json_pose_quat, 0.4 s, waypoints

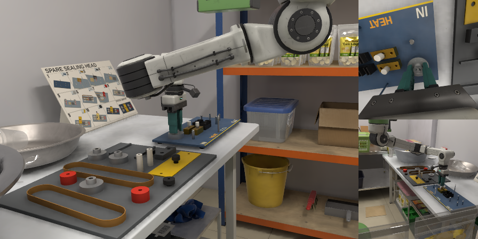R 762 -222 48, 0 0 -100, -1 100 0, 25. Base. Camera 206 779 348, 46 -86 -23, -88 -47 -4
{"arm": {"position": [0.762, -0.222, 0.048], "rotation": [0.001, -0.006, 1.000, 0.000], "gripper": 0.025}, "base": [0.000, 0.000, 0.000]}

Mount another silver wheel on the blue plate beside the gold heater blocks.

{"arm": {"position": [0.762, -0.221, 0.052], "rotation": [0.001, -0.005, 1.000, 0.001], "gripper": 0.033}}
